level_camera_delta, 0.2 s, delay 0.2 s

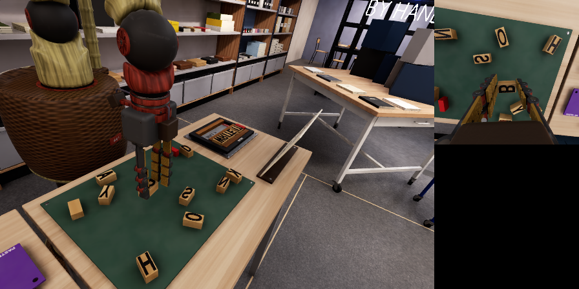R -100 331 349, -2 100 1, -41 0 -91, 41. Base. Camera 411, 6 53 84, 99 -12 0

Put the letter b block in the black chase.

R535497608504450501496 B500500500
